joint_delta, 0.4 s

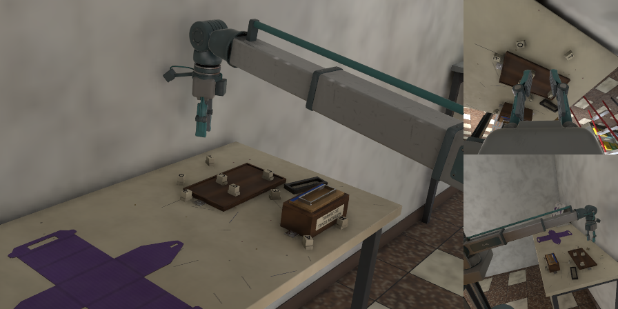R joints 4 96 270 215 0 -96 -33, 986 -69 132, 0 0 -100, 49 -87 0, 34. Torso joints 617. Base. Camera 19 989 659, 59 -71 -38, -75 -66 8

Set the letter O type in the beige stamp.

R460457500501499543474500 B500500500
